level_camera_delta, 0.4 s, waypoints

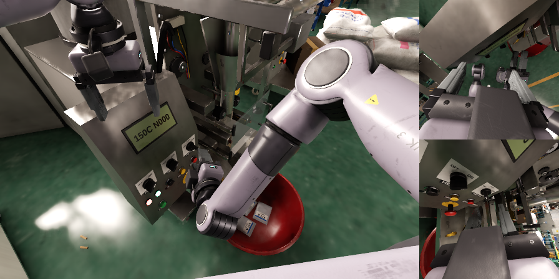R -26 433 322, -19 36 91, 30 -87 40, 39. L -160 241 302, 0 100 0, 99 0 12, 94. Camera 1078, 0 73 68, 100 0 0

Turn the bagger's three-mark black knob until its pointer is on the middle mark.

R483529561499502500488 L500500500
